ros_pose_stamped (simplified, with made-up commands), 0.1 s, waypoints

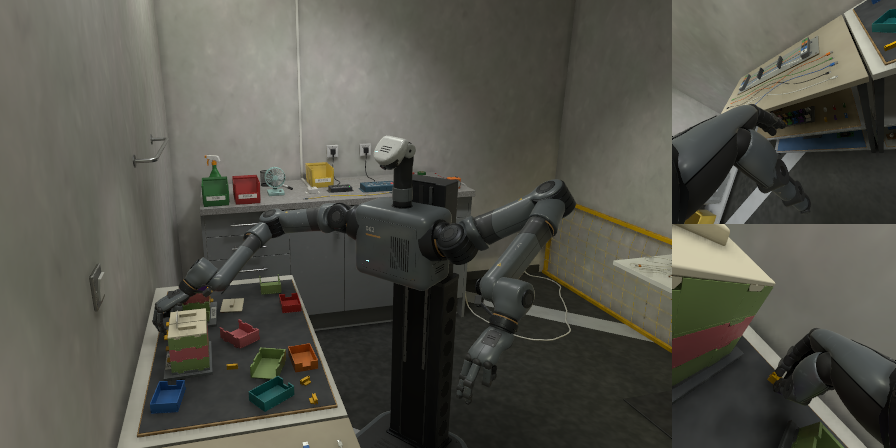R 634 -509 863, 15 -6 -99, 92 -36 16, 2, tips 17 36 123, 24 55 124, 6 54 124, -13 41 60. L 422 467 975, 0 0 -100, -100 9 0, 96, tips 17 13 122, 29 -106 123, 6 -107 125, -13 -40 67. Base. Camera 1412 898 1681, -72 -63 -29, -65 76 -1
right_pose: {position: {x: 0.6341, y: -0.5087, z: 0.8633}, orientation: {x: 0.824, y: 0.561, z: 0.046, w: 0.069}}
right_gripper: {position: 0.0021}
right_thumb: {thumb_x: 0.0166, thumb_y: 0.0361, thumb_z: 0.1235}
right_index: {index_x: 0.0242, index_y: 0.0554, index_z: 0.1244}
right_middle: {middle_x: 0.0056, middle_y: 0.0542, middle_z: 0.1244}
right_ring: {ring_x: -0.0133, ring_y: 0.0406, ring_z: 0.0596}
left_pose: {position: {x: 0.4216, y: 0.4669, z: 0.9754}, orientation: {x: -0.676, y: 0.737, z: 0.002, w: 0.001}}
left_gripper: {position: 0.0960}
left_thumb: {thumb_x: 0.0169, thumb_y: 0.0130, thumb_z: 0.1218}
left_index: {index_x: 0.0291, index_y: -0.1060, index_z: 0.1235}
left_middle: {middle_x: 0.0056, middle_y: -0.1069, middle_z: 0.1246}
left_ring: {ring_x: -0.0131, ring_y: -0.0399, ring_z: 0.0667}
base: {forward: 0.0000, left: 0.0000, turn_left: 0.000}

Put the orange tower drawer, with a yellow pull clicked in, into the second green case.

right_pose: {position: {x: 0.6341, y: -0.5080, z: 0.8845}, orientation: {x: 0.824, y: 0.561, z: 0.046, w: 0.069}}
right_gripper: {position: 0.0000}
right_thumb: {thumb_x: 0.0212, thumb_y: 0.0688, thumb_z: 0.1074}
right_index: {index_x: 0.0232, index_y: 0.0388, index_z: 0.1167}
right_middle: {middle_x: 0.0056, middle_y: 0.0383, middle_z: 0.1157}
right_ring: {ring_x: -0.0133, ring_y: 0.0411, ring_z: 0.0580}
left_pose: {position: {x: 0.4216, y: 0.4672, z: 0.9747}, orientation: {x: -0.676, y: 0.737, z: 0.002, w: 0.001}}
left_thumb: {thumb_x: 0.0169, thumb_y: 0.0127, thumb_z: 0.1220}
left_ring: {ring_x: -0.0130, ring_y: -0.0399, ring_z: 0.0666}
